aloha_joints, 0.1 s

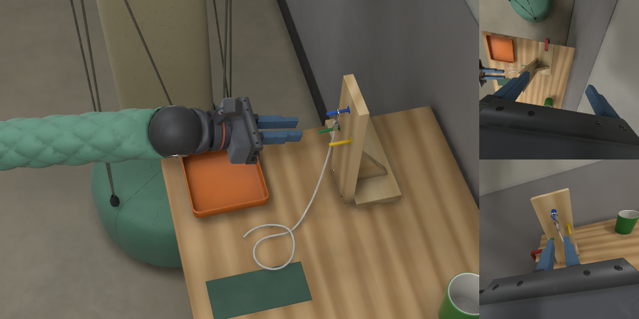R joints 50 29 -73 115 -92 29 -33, 585 207 220, -5 96 -26, 100 6 0, 19. L joints 159 -13 140 138 -142 -40 -67, 458 448 434, 0 0 -100, 0 100 0, 110. Torso joints 821. Camera 1399 0 1324, -57 8 -82, 16 99 -2
[2.775, -0.233, 2.444, 2.401, -2.477, -0.701, -1.162, 1.00, 0.869, 0.500, -1.272, 2.004, -1.610, 0.512, -0.569, 0.17, 0.821]

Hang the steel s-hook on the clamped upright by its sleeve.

[2.774, -0.233, 2.444, 2.401, -2.476, -0.701, -1.161, 1.00, 0.870, 0.493, -1.274, 2.000, -1.615, 0.511, -0.565, 0.17, 0.821]
